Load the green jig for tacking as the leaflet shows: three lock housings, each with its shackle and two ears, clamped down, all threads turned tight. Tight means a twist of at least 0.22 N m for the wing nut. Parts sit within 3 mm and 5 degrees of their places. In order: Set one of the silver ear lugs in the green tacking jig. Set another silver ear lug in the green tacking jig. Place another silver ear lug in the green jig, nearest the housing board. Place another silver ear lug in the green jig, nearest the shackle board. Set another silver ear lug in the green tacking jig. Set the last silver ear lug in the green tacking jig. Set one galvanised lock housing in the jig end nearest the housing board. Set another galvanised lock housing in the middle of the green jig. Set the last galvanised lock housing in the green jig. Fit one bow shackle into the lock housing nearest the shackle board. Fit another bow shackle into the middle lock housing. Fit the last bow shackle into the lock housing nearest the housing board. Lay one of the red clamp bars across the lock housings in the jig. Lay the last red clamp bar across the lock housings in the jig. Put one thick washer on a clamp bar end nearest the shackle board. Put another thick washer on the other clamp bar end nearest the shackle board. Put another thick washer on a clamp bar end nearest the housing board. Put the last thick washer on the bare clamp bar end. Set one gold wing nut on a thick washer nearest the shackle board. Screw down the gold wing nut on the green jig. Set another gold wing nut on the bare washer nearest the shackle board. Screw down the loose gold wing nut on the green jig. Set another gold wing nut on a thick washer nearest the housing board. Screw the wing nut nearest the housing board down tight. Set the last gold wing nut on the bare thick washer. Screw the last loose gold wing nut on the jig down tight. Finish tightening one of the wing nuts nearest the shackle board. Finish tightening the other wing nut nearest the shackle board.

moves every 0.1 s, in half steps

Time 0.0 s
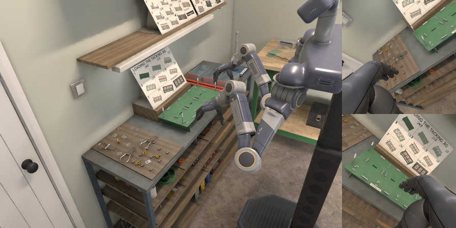C535 R566685587500600500417500555096t515488623i521606624m504606625r487607622l472604602e613685524 L536690505500600500583500445096t515512623i521394624m504394625r487393622l472396602e560682425

R503500500 L503498500
R504498502
R503496503500500503500
R501492507501500504500
R499486514501502507500e493500513
R498480520500502510500e491502520
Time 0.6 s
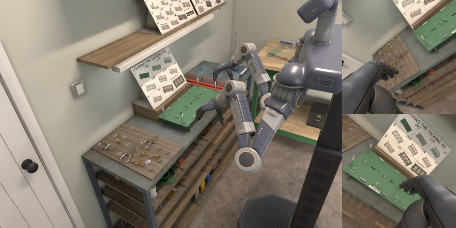C535 R565684588498600500417498555096t515488623i521606624m504606625r487607622l472604602e612685526 L536690505500600500583500445096t515512623i521394624m504394625r487393622l472396602e560682425

R497476525502502512500e490502526
R496472529503502513500e490502529
R496466534504502517500e488502533
R497460538505502519500e486502537
R500454541506502521500e487502544
